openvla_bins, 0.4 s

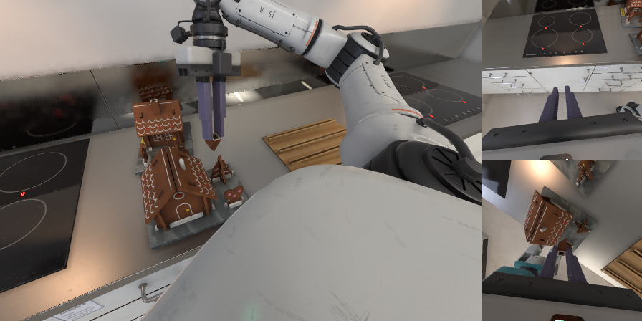R -62 -63 450, -2 91 41, 67 -30 68, 22. L -496 326 -40, -33 23 92, 85 -35 39, 17. Base. Head -57 42. Camera 459, 0 -74 -68

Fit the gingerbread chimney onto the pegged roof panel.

100 118 101 107 180 118 41 128 128 128 128 128 128 34 128 128 128 128 128
